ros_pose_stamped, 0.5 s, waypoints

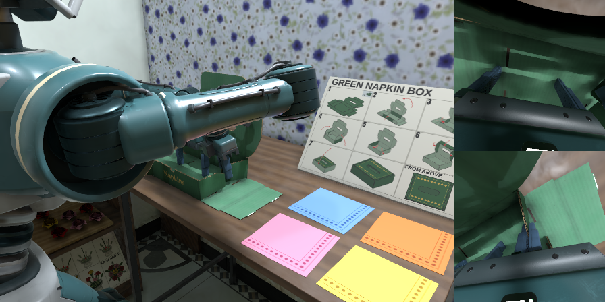R 459 -62 33, 22 -7 -97, -29 -96 1, 3. L 453 81 15, 1 0 -100, -3 -100 0, 109. Base. Camera -129 -625 421, 67 64 -37, 69 -73 -1
right_pose: {position: {x: 0.4589, y: -0.0616, z: 0.0329}, orientation: {x: 0.982, y: -0.146, z: 0.114, w: 0.021}}
right_gripper: {position: 0.0026}
left_pose: {position: {x: 0.4532, y: 0.0805, z: 0.0148}, orientation: {x: -1.000, y: 0.017, z: -0.005, w: 0.000}}
left_gripper: {position: 0.1095}
base: {forward: 0.0000, left: 0.0000, turn_left: 0.000}

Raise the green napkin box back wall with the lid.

right_pose: {position: {x: 0.4585, y: -0.0625, z: 0.0216}, orientation: {x: 0.984, y: -0.142, z: 0.104, w: 0.016}}
right_gripper: {position: 0.0000}
left_pose: {position: {x: 0.4401, y: 0.1177, z: 0.0569}, orientation: {x: -1.000, y: 0.012, z: -0.002, w: 0.012}}
left_gripper: {position: 0.0545}
base: {forward: 0.0005, left: 0.0001, turn_left: 0.000}
